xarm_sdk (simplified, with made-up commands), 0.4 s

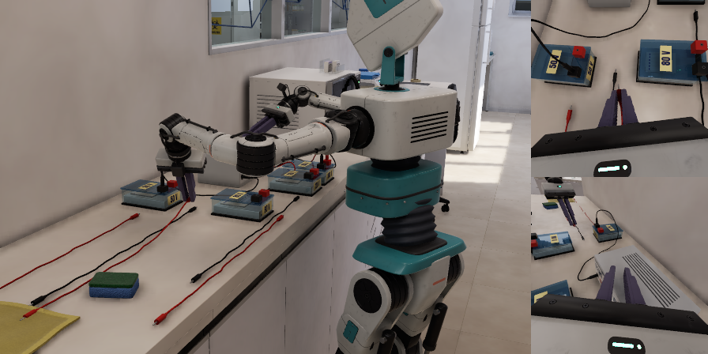R 621 66 1071, 14 86 -50, 99 -15 0, 20. L 403 472 990, 32 -38 -87, -78 -63 0, 10. Base. Camera -1060 1480 1538, 72 -64 -27, -66 -75 1
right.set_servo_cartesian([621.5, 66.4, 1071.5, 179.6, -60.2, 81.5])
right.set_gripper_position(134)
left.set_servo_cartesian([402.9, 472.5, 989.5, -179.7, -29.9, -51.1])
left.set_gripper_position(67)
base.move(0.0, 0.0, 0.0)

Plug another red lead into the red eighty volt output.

right.set_servo_cartesian([621.5, 66.5, 1071.4, 179.6, -60.2, 81.5])
left.set_servo_cartesian([405.3, 468.4, 1000.9, -180.0, -30.1, -48.2])
left.set_gripper_position(2)
base.move(0.0, -0.1, 0.0)
